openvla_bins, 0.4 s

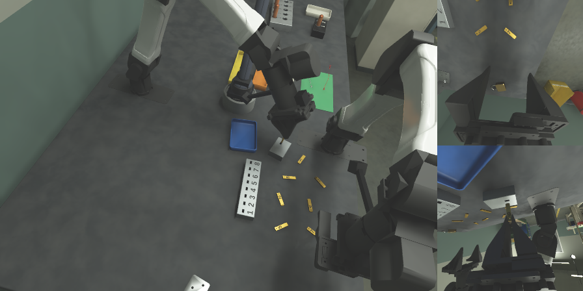R 178 -30 778, 45 79 43, 55 -62 57, 7. L 227 177 558, -13 62 77, 95 29 -8, 75. Camera 1433, 10 -62 -78

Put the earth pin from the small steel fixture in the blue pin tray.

132 100 92 135 123 132 0 128 128 128 128 128 128 255
